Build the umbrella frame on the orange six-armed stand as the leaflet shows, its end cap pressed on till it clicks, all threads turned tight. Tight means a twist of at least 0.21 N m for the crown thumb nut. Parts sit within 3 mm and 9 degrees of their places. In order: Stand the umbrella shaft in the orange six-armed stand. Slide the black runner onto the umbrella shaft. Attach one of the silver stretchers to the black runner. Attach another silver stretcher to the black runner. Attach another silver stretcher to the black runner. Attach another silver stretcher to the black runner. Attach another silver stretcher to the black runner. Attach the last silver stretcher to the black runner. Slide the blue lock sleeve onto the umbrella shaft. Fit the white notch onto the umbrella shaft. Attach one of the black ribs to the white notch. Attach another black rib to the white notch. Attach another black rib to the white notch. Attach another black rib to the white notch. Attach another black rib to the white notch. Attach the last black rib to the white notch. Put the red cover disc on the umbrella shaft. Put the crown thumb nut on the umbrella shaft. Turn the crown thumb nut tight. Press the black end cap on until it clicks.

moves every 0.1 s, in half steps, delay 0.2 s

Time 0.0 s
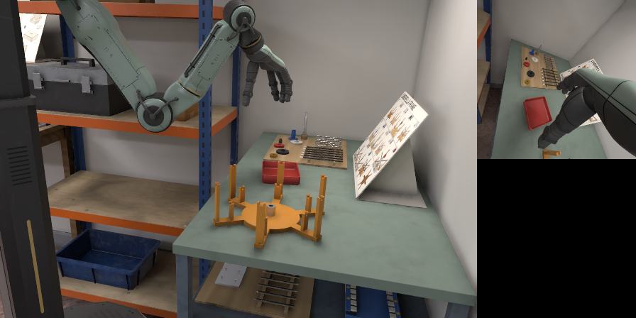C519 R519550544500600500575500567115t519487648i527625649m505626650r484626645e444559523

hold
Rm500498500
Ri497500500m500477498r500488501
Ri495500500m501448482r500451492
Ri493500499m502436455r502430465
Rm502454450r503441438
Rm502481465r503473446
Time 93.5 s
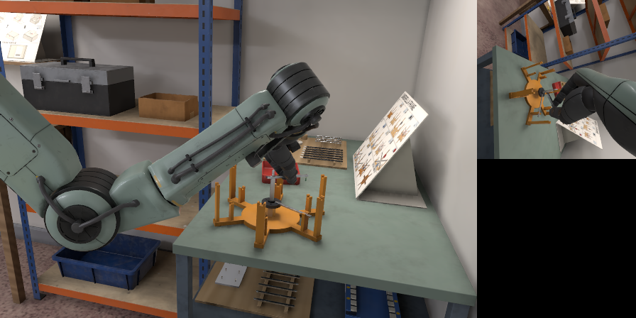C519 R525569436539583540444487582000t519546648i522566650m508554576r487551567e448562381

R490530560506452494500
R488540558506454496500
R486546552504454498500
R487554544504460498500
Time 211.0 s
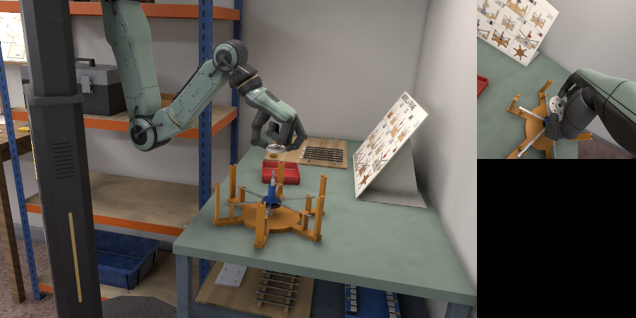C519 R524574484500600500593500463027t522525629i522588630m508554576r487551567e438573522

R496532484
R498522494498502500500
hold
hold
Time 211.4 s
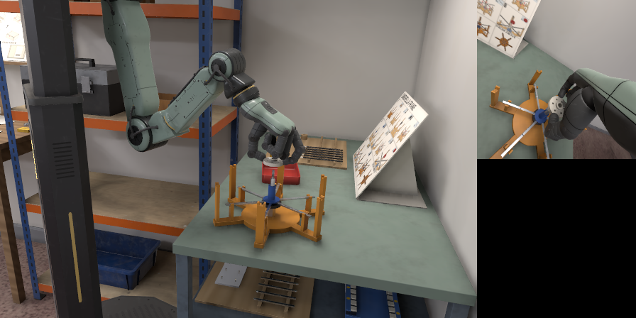C519 R523580477499600500591501459027t522525629i522588630m508554576r487551567e435573523

hold
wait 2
R502502502
R502506502
R502510502502500498500
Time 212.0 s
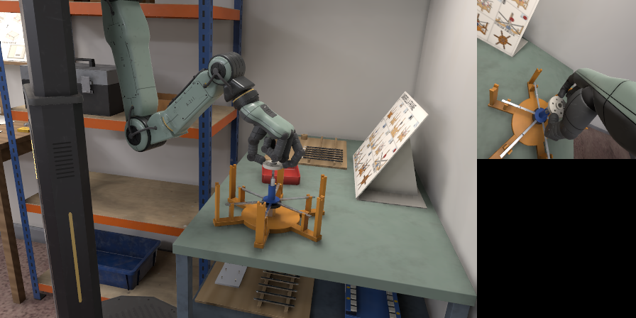C519 R523580476500600500591500458027t522525629i522588630m508554576r487551567e435573523

R502512500
R500512500
R500510500
R500510500
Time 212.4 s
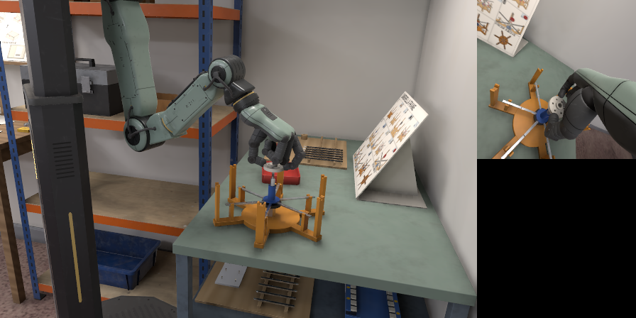C519 R523582477501600501591500458027t522525629i522588630m508554576r487551567e434574524

R500512500
R498512500
R500510500
R500510500
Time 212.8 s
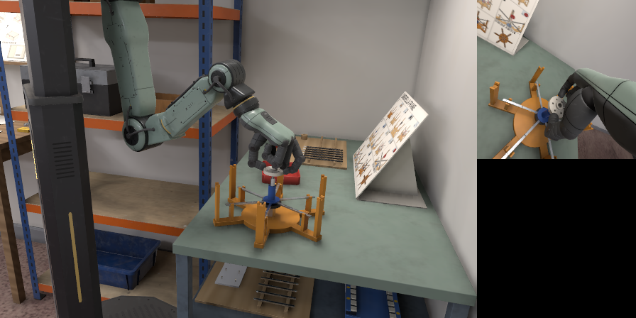C519 R523585477500600501591500458027t522525629i522588630m508554576r487551567e433574525

R500510500
R500512500
R500512502
R500510502
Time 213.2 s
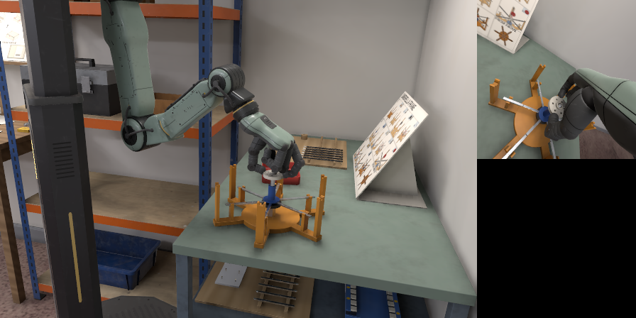C519 R523587477501600501591500458027t522525629i522588630m508554576r487551567e432574526

R500510500
R500512500
R500510500
R500510500
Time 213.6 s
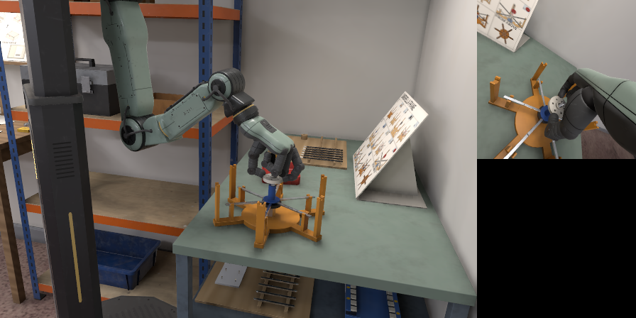C519 R523590477501600501591500458027t522525629i522588630m508554576r487551567e431574526

R500510500
R500508500
R500504500
hold
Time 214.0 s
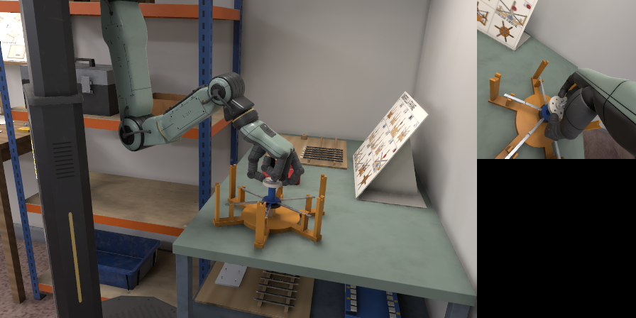C519 R523592477501600501591500458027t522525629i522587630m508555576r487551567e430574527

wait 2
Rt500518494i503482494
Rt500509498i502491498
Rt500499500i500499500
Ri499501500
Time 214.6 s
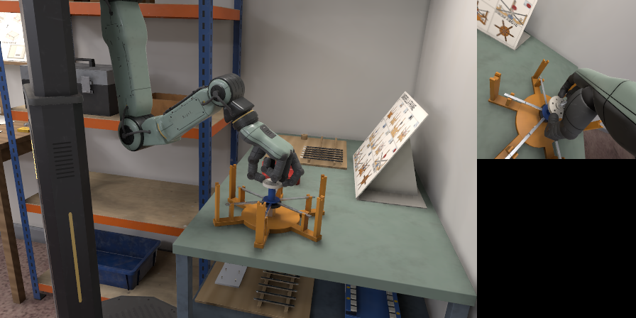C519 R523593477501600501591500458027t522525629i522587630m508555576r487551567e429574527

Rt500499500i499501500
Rt500499500i500501500
Rt500498500i500501501
Rt498494506i498504506m500500501r500499501
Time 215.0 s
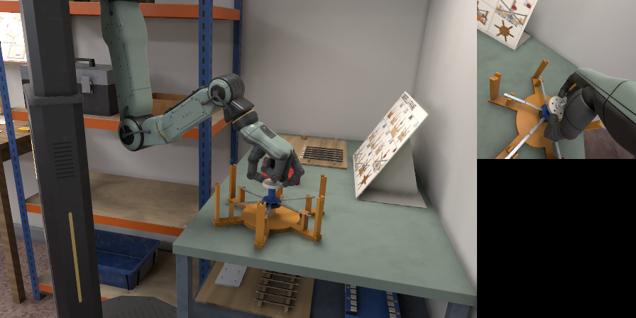C519 R523593477501600501591500458029t522524630i522589630m508555576r487551567e429574527

Rt497493509i498504508m500498505r500498506
Rt496497506i499504506m500499508
Rm500500507r500499507
Rm500500507r500499507
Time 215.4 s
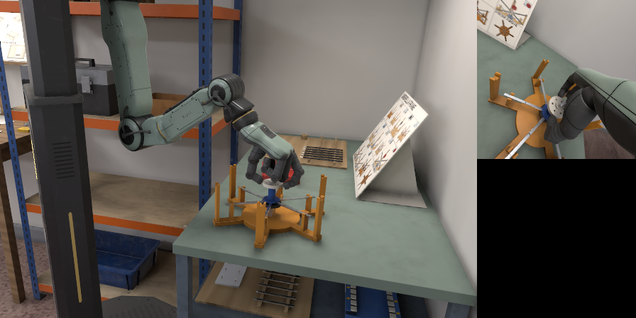C519 R523593477501600501591500458038t520517637i520594638m508553579r487550571e429574527

Rt501500500m500499506r500499506
Rt502500500
hold
Rm500500501
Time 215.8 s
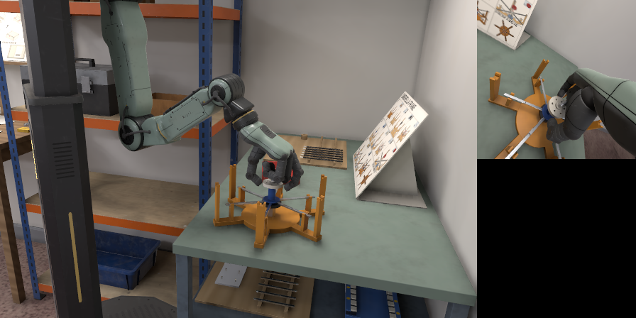C519 R523593477501600501591500458037t519518637i520595639m508552588r487548579e429574527

hold
hold
hold
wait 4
Rt500498502i499503503
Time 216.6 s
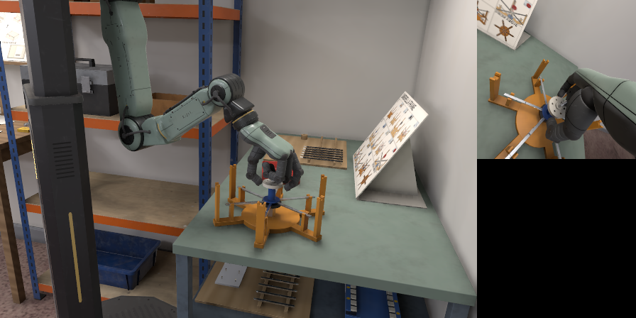C519 R523593477501600501591500458036t520518637i520595639m508552589r487548579e429574527

Rt502490508i499511509
Rt499480511i499522510
Rt498475508i500521507
Rt501481503i501516501
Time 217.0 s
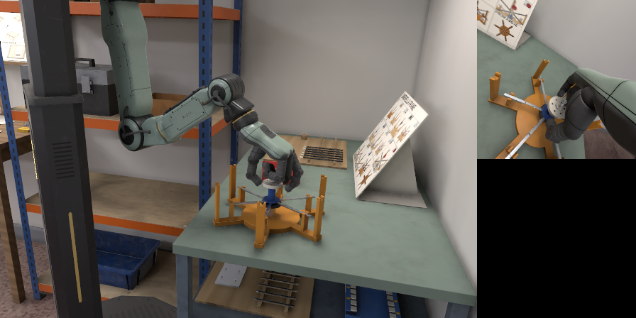C519 R523593477501600501591500458048t521511643i519604646m508552589r487548579e429574527

Rt501489499i501508499
Rt500496499
hold
hold
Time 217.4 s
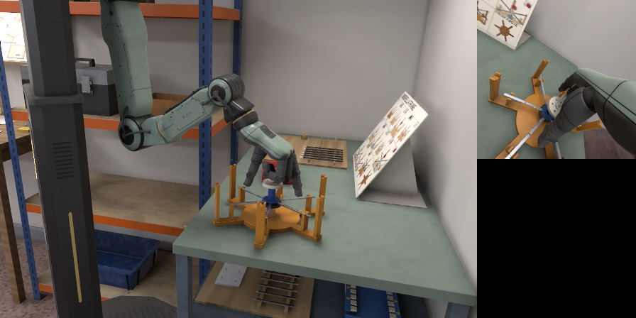C519 R523593477501600501591500458082t521488648i520625648m508552589r487548579e429574527

hold
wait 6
R500474500t500503501i500497501
R500446500t500507501i500493502
R500428500t500510501i500490501
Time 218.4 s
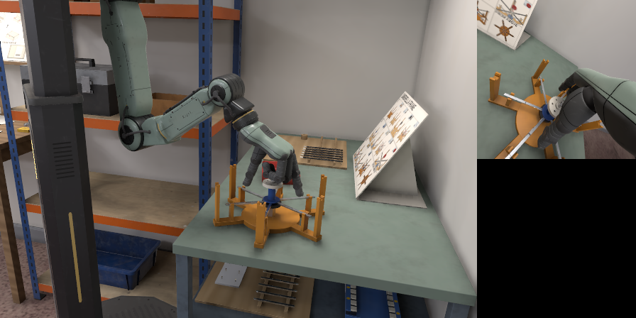C519 R523592477501600501591500458083t520487647i520625648m508552589r487548579e429574527

R500422502t500510500i500490500
R504426508500504500500t500510500i500490500
R508440516502510500500t500510500i500491500
R515456532504518498500t500511500i500490500
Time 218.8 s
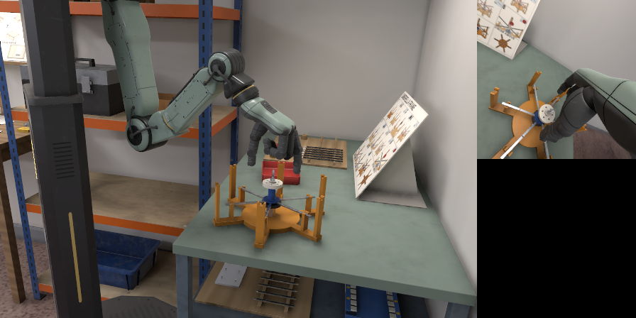C519 R523576477501600500591499458065t520499649i520613650m508552589r487548579e436573523

R526470551504528496500t500511500i500490500
R538486567506534496500t500511500i500489500
R548500578506538494500t500510500i500489500
R554510582506538492500t500510500i500489500
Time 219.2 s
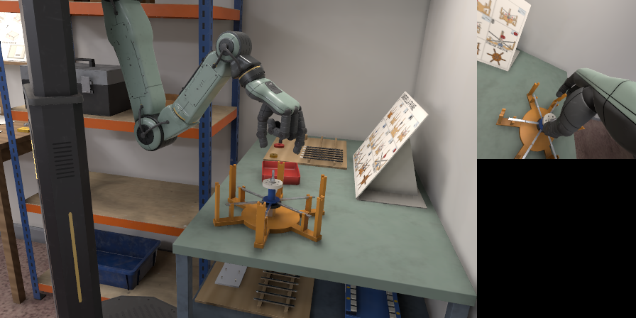C519 R529567488504600503580498440043t520514649i520598650m508552589r487548579e444572524

R557518584506538490500t500509500i500489500
R559524586506536490500t499509500i500489500
R563528588506536488500t500509500i501489500
R567530590506536486500t500510500i501489500
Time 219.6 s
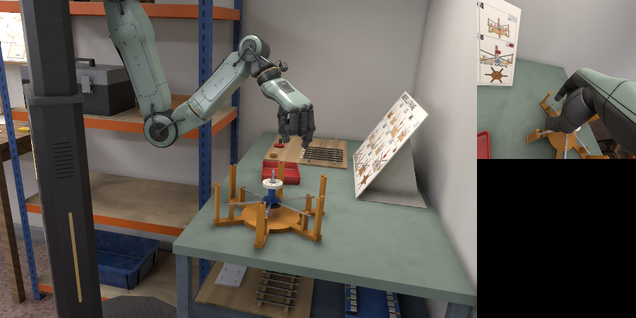C519 R542571507512599505559497419024t519525649i520584650m508552589r487548579e449571531

R567530592506534486500t500511500i501489500
R565528594504532486500t500511500i500495500
R565528598504532486500t500503500i500497500
R559526600504532484500t501506498i502491498m500500499
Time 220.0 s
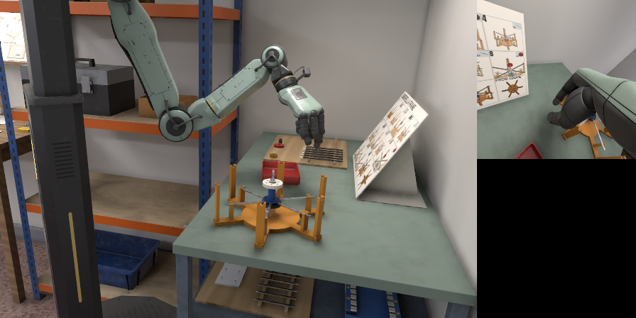C519 R558577527524597504534495406005t519538649i521572650m508552589r487548579e457568539

R555522602504532484500t500501500i500499500m500500501
R547516603504534484500t500501500i500501500m500500501
R539510603504534484500t501509497i501492497m500500498r500500499
R529506599504532486500t499500500i500501500m500500499r500500501
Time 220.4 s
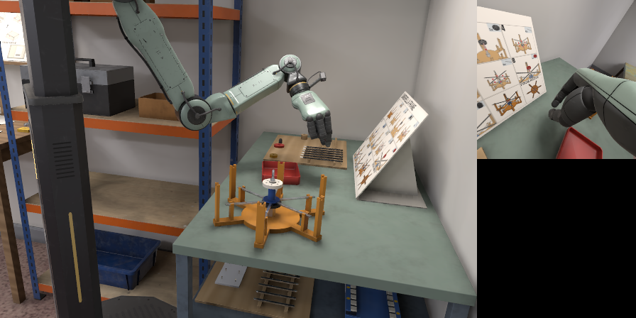C519 R571582549535594498508495400000t520541649i522569650m508552590r487548579e469561552

R519500595502532486500t500501500i499500500
R511496588502532488500t501507498i501495498m500500498r500501498
R505494582502530490500t502517494i503484494m500500496r500500496
R500494570500526492500t502516494i503485494
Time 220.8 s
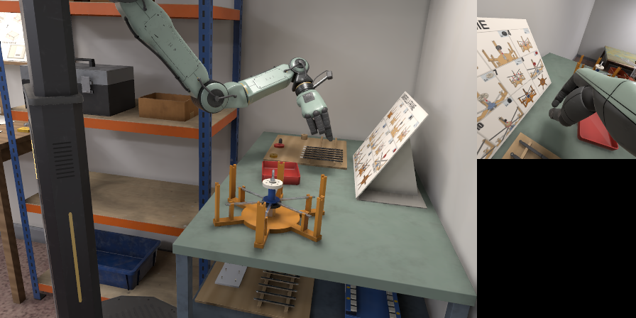C519 R577583568543590490485496401000t520544648i522567649m508552589r487548580e477553563

R496494556500522494500t500509497i501492497m500500496r500500497
R495494542502516496500t499500500i499500500m500500496r500500497
R493498528502512498500t499493502i498508503m500500505r500500504
R496500514m500500503
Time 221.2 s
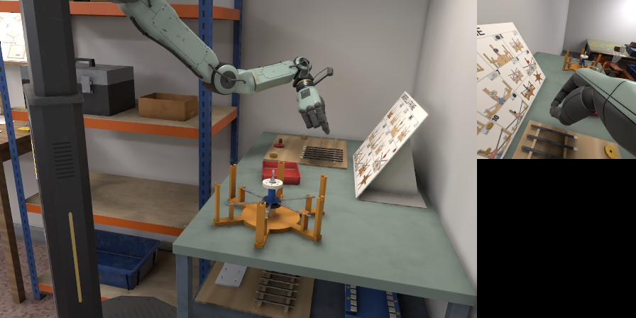C519 R577581583546587481465498406000t520548647i523563648m508552583r487549574e486538577

R500500506500502500500
Rm500500503
Rm500500503
Rt500500501
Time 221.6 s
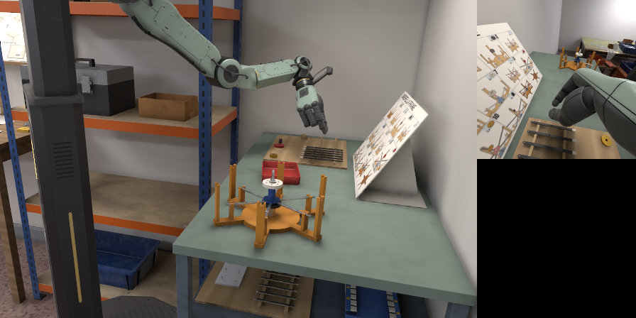C519 R576581585546586479462498408000t519542648i521570651m508552586r487548579e487536578

R500506498t500501500
R500518500i500499499e498520498
R500534500e498538500
R500546500e498546500
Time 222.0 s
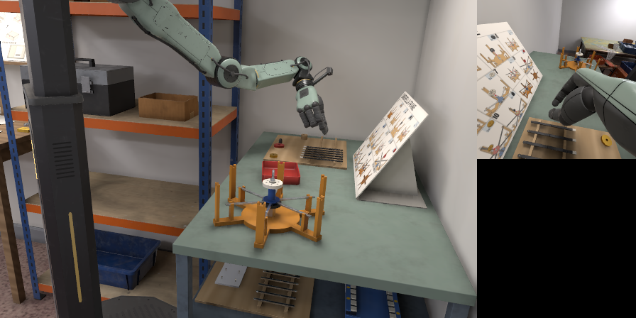C519 R576582585546587479462498408000t519542649i521570651m508552589r487548579e487536578

R500552500e500544500
R500550500e500542500
R500546500e500542500
R500540500e500544500
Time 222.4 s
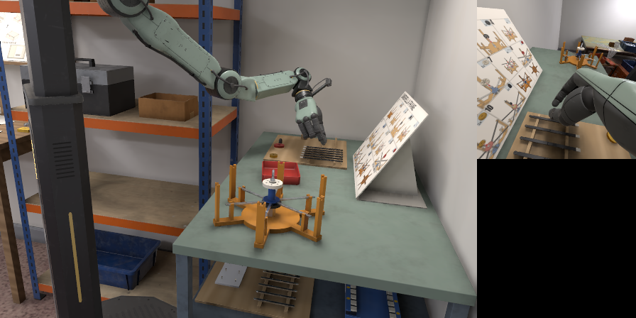C519 R576595585545587479462498407000t519543648i522569650m508552589r487548579e487547578

R500530500e498544500
R500516500e498530500
hold
hold
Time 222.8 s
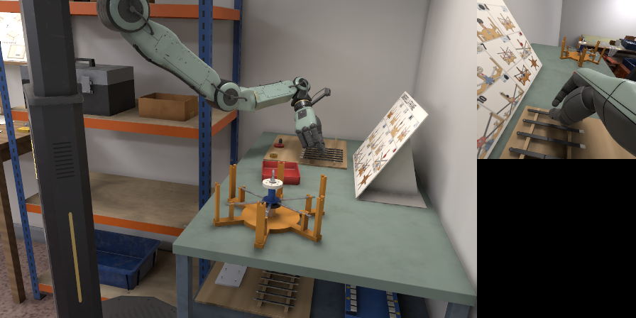C519 R576601585545587479462498407000t519543648i522569650m508552589r487548579e487556578

hold
hold
hold
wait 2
R502516500
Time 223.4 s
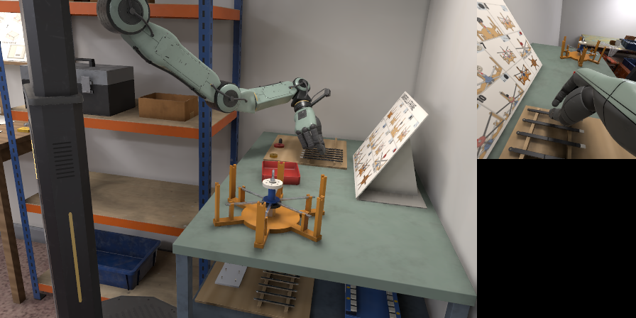C519 R576601585546587479462498407000t519543648i522569650m508552589r487548579e487555578

R506532502500498498500
R504536502
R502530500
R500516500
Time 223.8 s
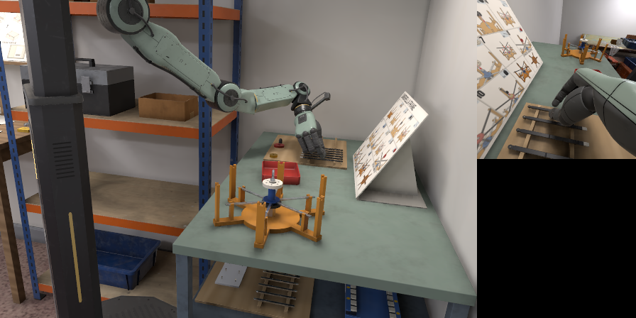C519 R577607585546586480463498407000t519543648i522569650m508552589r487548579e488555579

hold
hold
hold
hold
Rt500504500i500497500
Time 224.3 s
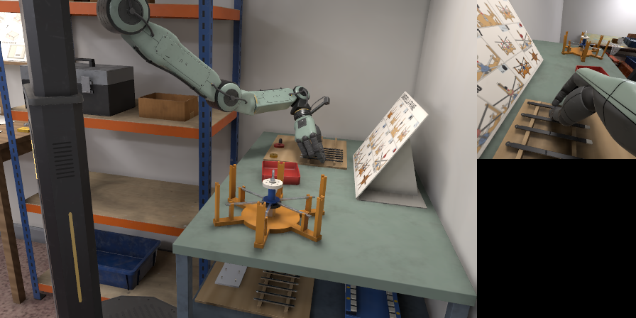C519 R577609585546586480463498407000t519543648i522569650m508552589r487548579e488555579

hold
Ri500497500
Rt500502499
Rt501506498i501494498m500500498r500500498
Rt501511496i502489496m500500496r500500496
Rt501511496
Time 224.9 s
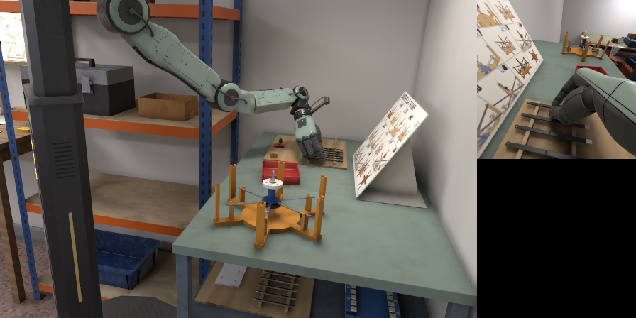C519 R577609585546586480463498407000t519545648i522567650m508553589r487548579e488555579

Rt501512496i502489496m500500496r500500496
Rm500500496r500500497
Rm500500496r500500497
Rm500500496r500501497
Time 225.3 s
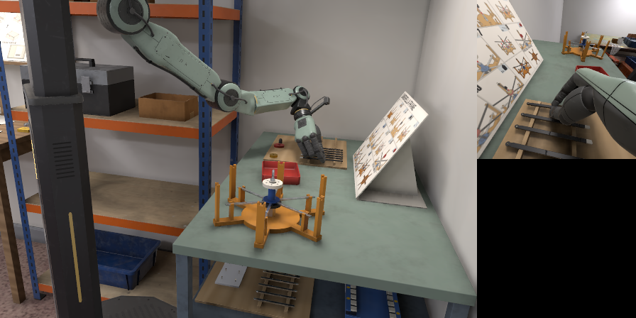C519 R577609585546586480463498407000t519546648i522566650m508553583r487548574e488555579

R500498500
R500494500t502511497m500500496r500501497
R500488500
R500480500m500501497r500501497
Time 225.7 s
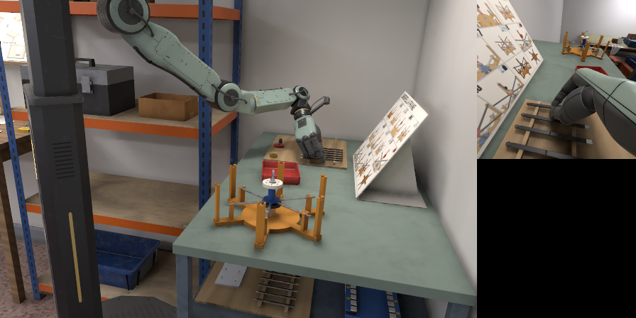C519 R577608585546586480463498407000t519546648i522566650m508553579r487550571e488555579

R500476500
R500474500
R500474500r500501499
R500480500
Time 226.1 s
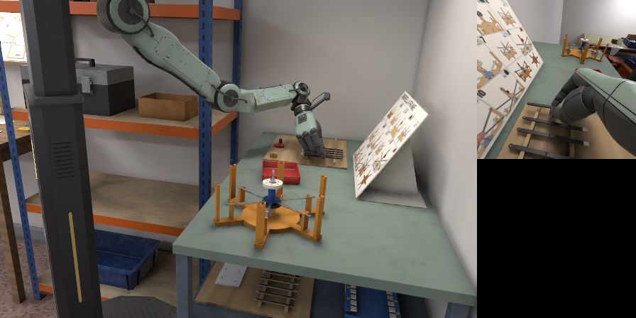C519 R577603585546586480463498407000t519546648i522566650m508554576r487550568e487555579

R500486500
hold
hold
hold
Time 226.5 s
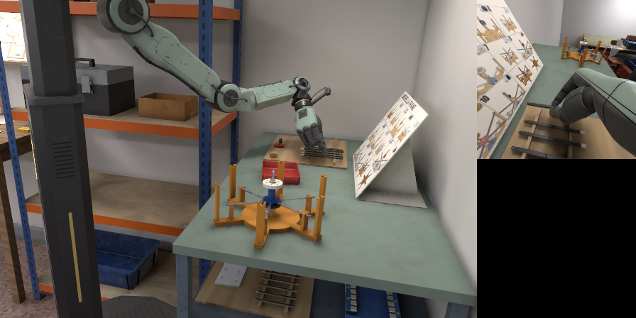C519 R577600585546586480463498407000t519546648i522566650m508554576r487551567e487555579

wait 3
R506490486500494500500
R513482468500488498500
R518482447498480498500
R520482429496474498500
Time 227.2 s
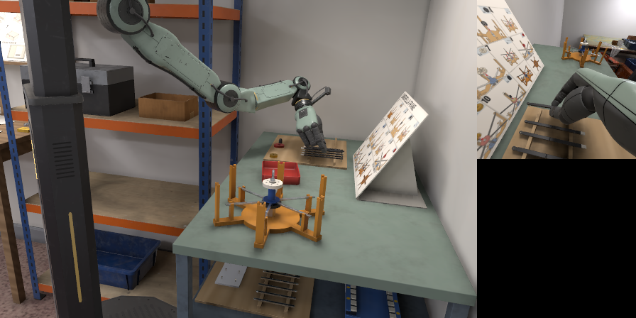C519 R578599583547586481466498406000t519546648i522566650m508554576r487551567e486558576

R514484420496470496500
R509484416498470496500t503512496
R505484410496470496500
R497482406496470494500
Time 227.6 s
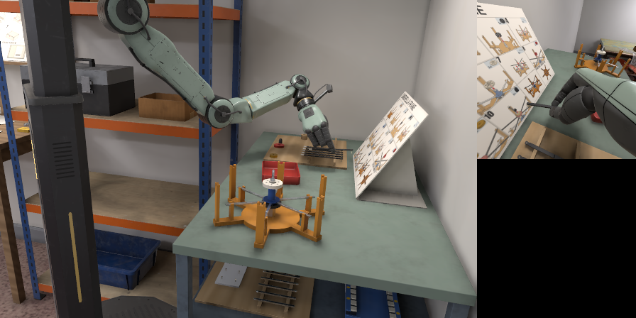C519 R582595568551585490486497401000t519546648i522566650m508554576r487551567e478571563

R489484402496470496500
R481480395496470496500
R473476391496468496500
R461474389498468496500
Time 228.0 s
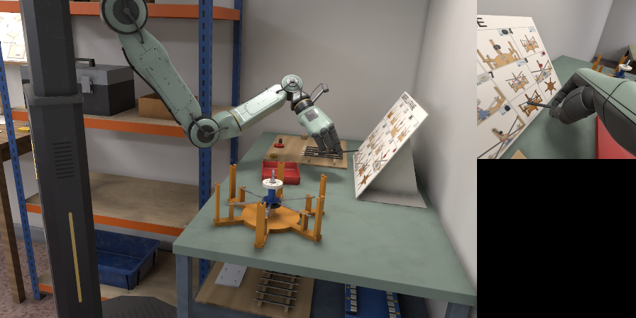C519 R580591547554584501509495401000t520546648i522566650m508554576r487551567e467582548

R453472391498470496500
R447470394498474498500
R443468398498474498500
R443466406498476500500
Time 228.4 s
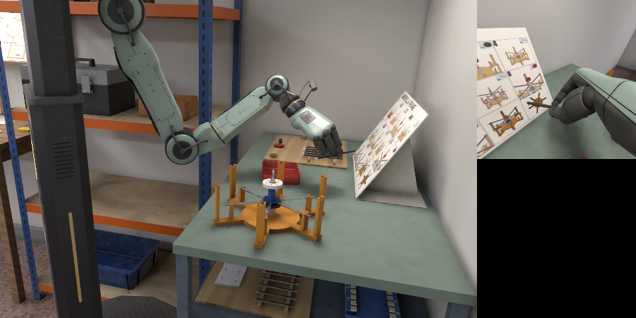C519 R573585526555583512531494405000t520546648i522567650m508554576r487551567e456588538

R441466412498478500500
R441468418498478500500
R442468424498480502500
R442468426498480502500
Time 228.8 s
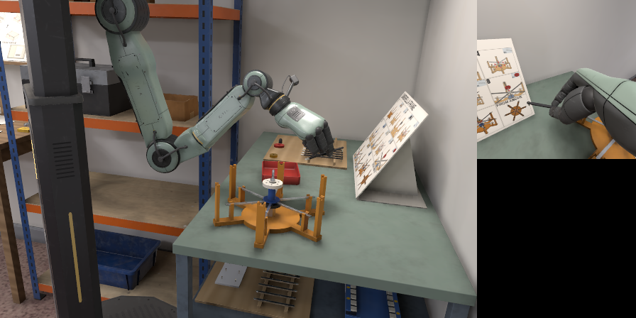C519 R557577503551583522550492414000t520546648i522567650m508554576r487551567e446591527

R442468426498478502500
R442468428498478504500
R442466428500478504500
R442468428500476506500
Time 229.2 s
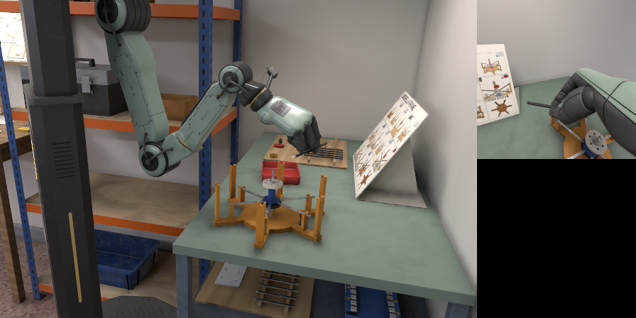C519 R544570487546584529564492424000t520546648i522567650m508554576r487551567e445591518

R442472428500474506500
R444478428500472506500
R446486428500470506500
R454504435500472506500
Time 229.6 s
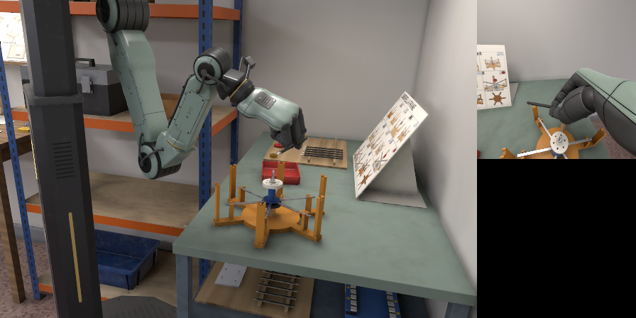C519 R530563472537585537578493437000t520546648i522567650m508554576r487551567e447586503

R464522445498474506500
R473544459498478506500
R483564471500484504500
R491572482500490504500
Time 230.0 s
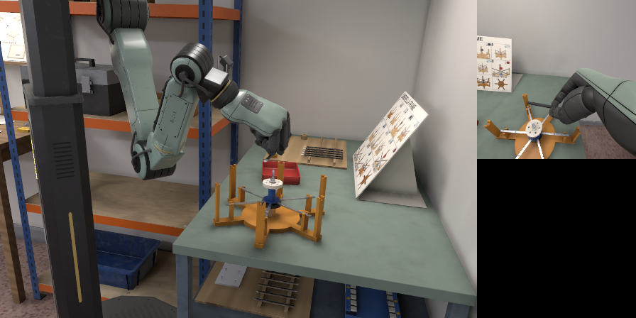C519 R521565460526587542588496453000t520546648i522567650m508554576r487551567e446583494

R496566492
R498552496
R500538500498500500500
R500522500
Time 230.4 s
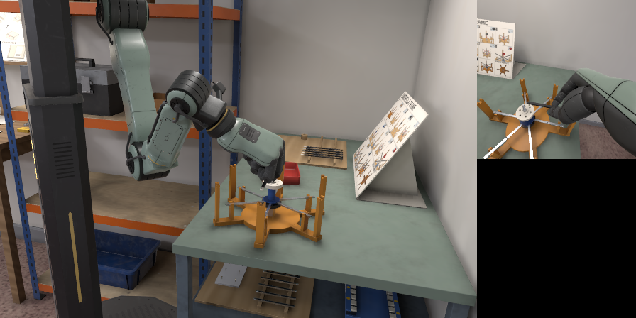C519 R518581455520587544592498461000t520546648i522567650m508554576r487551567e442586497

hold
hold
hold
hold
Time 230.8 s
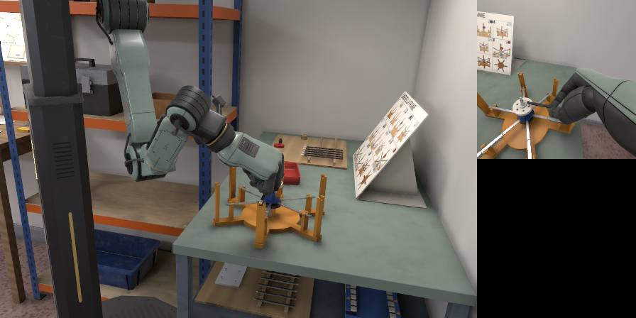C519 R518585455520588544592498462000t520546648i522567650m508554576r487551567e441587499

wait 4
R498502502
hold
R498502502
R498504502
R500504500
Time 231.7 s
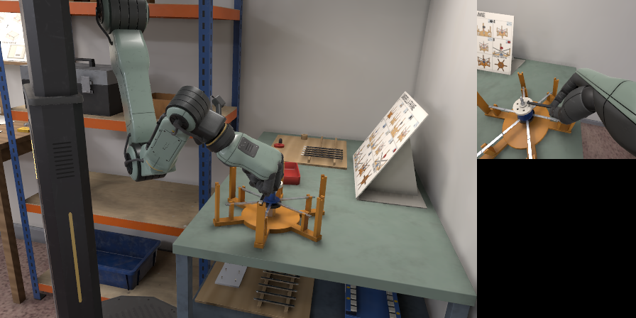C519 R517585456520588544592498462000t520546648i522567650m508554576r487551567e440587499

R500504500
R500504500
R500504500
hold
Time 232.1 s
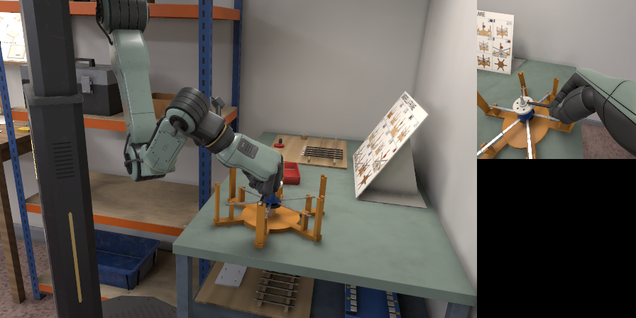C519 R517586456520588544592498462000t520546648i522567650m508554576r487551567e440587500

R500502500
hold
hold
hold
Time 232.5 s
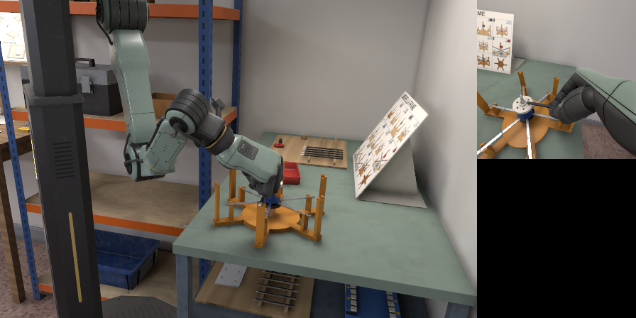C519 R517587456520588544592498462000t520546648i522567650m508554576r487551567e440587500

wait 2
R500502500
R500506500
R500508502
R500506502
hold
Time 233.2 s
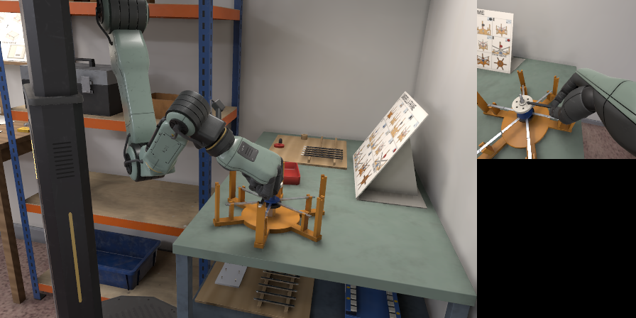C519 R517588456520588544592498462000t520546648i522567650m508554576r487551567e440587500

hold
hold
Rt501506498i501494498
Rt499500500i500499500
